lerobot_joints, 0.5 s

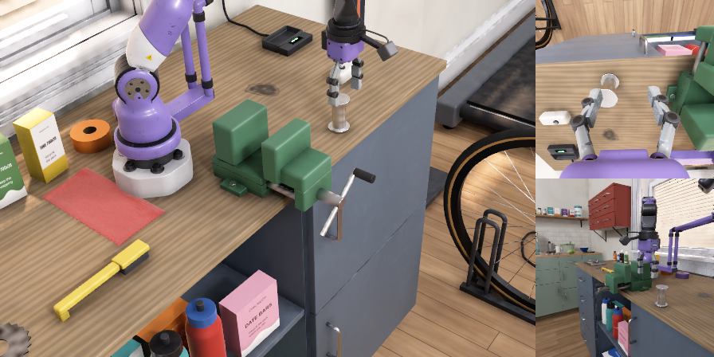R joints -50 29 84 1 67 -130, 238 286 996, 0 -1 -100, 0 -100 1, 60. Camera 882 -670 1697, -52 59 -61, 77 63 -6
{"j1.pos": -50.5, "j2.pos": 28.8, "j3.pos": 83.9, "j4.pos": 0.9, "j5.pos": 67.4, "j6.pos": -130.1, "grip.pos": 74}

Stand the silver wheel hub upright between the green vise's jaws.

{"j1.pos": -58.4, "j2.pos": 30.6, "j3.pos": 81.2, "j4.pos": -0.6, "j5.pos": 68.3, "j6.pos": -120.8, "grip.pos": 74}
